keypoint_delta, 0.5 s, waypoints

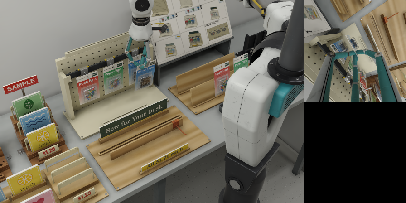R -43 836 1147, -3 99 12, -44 10 -89, 0, tips 0 -4 199, 7 5 199, -5 3 199. Base. Camera 1048, 0 66 75, 100 0 0

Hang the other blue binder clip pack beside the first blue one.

R489500518502501495503501495t500508497i489493495m509495496 B500500500
